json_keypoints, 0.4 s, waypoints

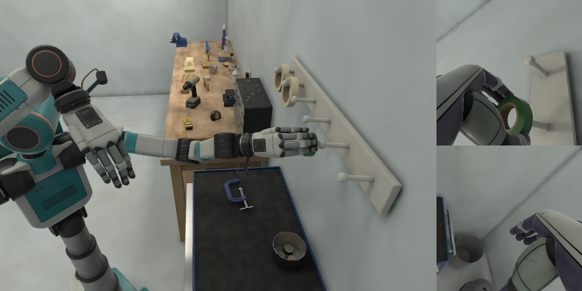R 448 54 594, 0 0 -100, 100 0 0, 93, tips 15 -10 122, 21 103 119, 4 105 123, -13 105 119, -28 101 98. L 711 439 550, 65 76 0, -63 53 -57, 54, tips 16 -12 123, 21 -80 123, 4 -82 123, -13 -75 119, -27 -77 107. Camera 920 -143 988, -53 60 -60, 76 66 -1
{"right": {"points": [448.3, 53.9, 714.1, 391.6, 54.0, 594.2, 504.7, 53.9, 594.1], "thumb": [14.8, -9.7, 122.0], "index": [21.3, 103.4, 119.1], "middle": [3.9, 105.1, 122.9], "ring": [-12.6, 105.4, 119.5], "little": [-28.4, 101.5, 98.4]}, "left": {"points": [633.5, 347.4, 550.8, 688.2, 458.3, 529.1, 734.6, 418.9, 571.5], "thumb": [15.9, -11.7, 122.7], "index": [21.4, -79.9, 122.9], "middle": [3.9, -81.8, 123.3], "ring": [-12.7, -75.5, 119.4], "little": [-27.5, -77.0, 107.3]}}

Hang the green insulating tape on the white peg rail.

{"right": {"points": [448.4, 53.7, 714.1, 391.7, 53.8, 594.1, 504.8, 53.7, 594.1]}, "left": {"points": [653.7, 369.3, 546.7, 713.2, 476.2, 529.3, 750.2, 444.8, 563.1], "thumb": [14.5, -26.8, 119.7], "index": [21.0, -70.5, 123.1], "middle": [4.1, -74.4, 122.2], "ring": [-12.7, -72.1, 118.4], "little": [-27.6, -77.6, 107.5]}}
